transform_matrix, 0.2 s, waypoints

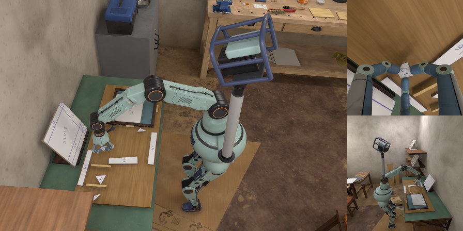R 603 144 53, 0 0 -100, -33 94 0, 24, tips 0 -21 133, 17 10 132, -17 10 132. Base. Camera 246 1050 1443, -2 -65 -76, -100 -4 6
matrix: -0.943 -0.333 -0.002 0.603 -0.333 0.943 0.001 0.144 0.002 0.002 -1.000 0.053; gripper: 0.024; thumb: 0.000 -0.021 0.133; index: 0.017 0.010 0.132; middle: -0.017 0.010 0.132
base: 0.000 0.000 0.000

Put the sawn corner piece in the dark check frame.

matrix: -0.931 -0.366 -0.002 0.597 -0.366 0.931 0.001 0.085 0.002 0.002 -1.000 0.063; gripper: 0.009; thumb: 0.000 -0.017 0.130; index: 0.012 0.007 0.129; middle: -0.012 0.006 0.129
